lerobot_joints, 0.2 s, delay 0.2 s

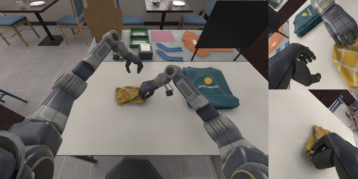R joints 23 50 -59 70 76 -81 -64, 501 -30 848, -1 3 -100, -9 100 3, 0, tips 16 46 121, 20 60 125, 4 58 124, -12 56 122, -28 58 109. L joints 10 74 -53 34 84 -80 -67, 641 56 933, 0 0 -100, -12 99 0, 41, tips 14 -19 124, 21 -75 125, 4 -75 125, -13 -76 122, -28 -77 110. Torso joints 575. Base. Head 5 52. Camera 110 6 1429, 61 5 -79, 9 -100 0
{"right_j1.pos": 23.1, "right_j2.pos": 50.1, "right_j3.pos": -59.4, "right_j4.pos": 69.9, "right_j5.pos": 76.2, "right_j6.pos": -80.6, "right_j7.pos": -63.5, "right_grip.pos": 0, "right_thumb_x.pos": 15.8, "right_thumb_y.pos": 46.0, "right_thumb_z.pos": 120.6, "right_index_x.pos": 20.4, "right_index_y.pos": 59.7, "right_index_z.pos": 124.8, "right_middle_x.pos": 3.6, "right_middle_y.pos": 57.9, "right_middle_z.pos": 123.8, "right_ring_x.pos": -12.4, "right_ring_y.pos": 56.1, "right_ring_z.pos": 121.8, "right_little_x.pos": -27.7, "right_little_y.pos": 58.1, "right_little_z.pos": 109.4, "left_j1.pos": 9.5, "left_j2.pos": 73.9, "left_j3.pos": -52.6, "left_j4.pos": 34.2, "left_j5.pos": 83.9, "left_j6.pos": -80.3, "left_j7.pos": -67.3, "left_grip.pos": 43, "left_thumb_x.pos": 14.4, "left_thumb_y.pos": -19.0, "left_thumb_z.pos": 124.3, "left_index_x.pos": 21.2, "left_index_y.pos": -75.3, "left_index_z.pos": 125.4, "left_middle_x.pos": 3.9, "left_middle_y.pos": -75.3, "left_middle_z.pos": 125.3, "left_ring_x.pos": -12.8, "left_ring_y.pos": -75.8, "left_ring_z.pos": 121.6, "left_little_x.pos": -27.5, "left_little_y.pos": -77.1, "left_little_z.pos": 109.6, "t1.pos": 574.7, "forward.pos": 0.0, "left.pos": 0.0, "turn_left.pos": 0.0, "pan.pos": 5.0, "tilt.pos": 51.9}

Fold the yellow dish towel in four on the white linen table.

{"right_j1.pos": 23.2, "right_j2.pos": 53.7, "right_j3.pos": -57.8, "right_j4.pos": 71.6, "right_j5.pos": 79.5, "right_j6.pos": -83.1, "right_j7.pos": -60.9, "right_grip.pos": 0, "right_thumb_x.pos": 16.9, "right_thumb_y.pos": 55.9, "right_thumb_z.pos": 116.4, "right_index_x.pos": 20.0, "right_index_y.pos": 50.0, "right_index_z.pos": 121.4, "right_middle_x.pos": 4.6, "right_middle_y.pos": 54.9, "right_middle_z.pos": 122.8, "right_ring_x.pos": -12.4, "right_ring_y.pos": 55.3, "right_ring_z.pos": 121.7, "right_little_x.pos": -27.7, "right_little_y.pos": 57.1, "right_little_z.pos": 109.4, "left_j1.pos": 9.5, "left_j2.pos": 73.8, "left_j3.pos": -52.6, "left_j4.pos": 34.2, "left_j5.pos": 83.9, "left_j6.pos": -80.3, "left_j7.pos": -67.4, "left_grip.pos": 43, "left_thumb_x.pos": 14.7, "left_thumb_y.pos": -19.5, "left_thumb_z.pos": 124.3, "left_index_x.pos": 21.2, "left_index_y.pos": -75.4, "left_index_z.pos": 125.4, "left_middle_x.pos": 3.9, "left_middle_y.pos": -75.4, "left_middle_z.pos": 125.3, "left_ring_x.pos": -12.7, "left_ring_y.pos": -75.9, "left_ring_z.pos": 121.6, "left_little_x.pos": -27.4, "left_little_y.pos": -76.5, "left_little_z.pos": 109.5, "t1.pos": 575.2, "forward.pos": 0.1, "left.pos": 0.0, "turn_left.pos": 0.0, "pan.pos": 5.0, "tilt.pos": 51.9}
